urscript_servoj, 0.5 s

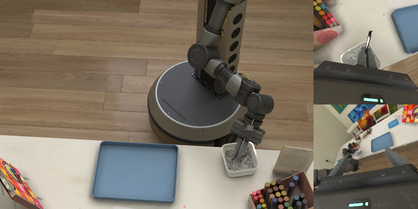R joints 78 34 -52 140 -63 -22 -34, 445 -13 505, 39 83 -40, 74 -54 -40, 110. L joints 36 1 90 95 -18 -87 -60, 432 637 111, 59 15 -79, 26 -97 0, 6. Torso joints 821. Camera 1280 1242 1754, -37 -47 -80, -76 65 -3
servoj([1.3533, 0.5960, -0.9051, 2.4496, -1.1015, -0.3844, -0.5922]) # right
rq_move(0) # right
servoj([0.6233, 0.0184, 1.5694, 1.6593, -0.3187, -1.5209, -1.0409]) # left
rq_move(241) # left
set_torso([0.821])

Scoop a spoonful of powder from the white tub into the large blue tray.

servoj([1.3524, 0.5975, -0.9042, 2.4503, -1.1007, -0.3838, -0.5930]) # right
servoj([0.3995, 0.2025, 1.0169, 1.5030, -0.1261, -1.6522, -0.6559]) # left
rq_move(254) # left
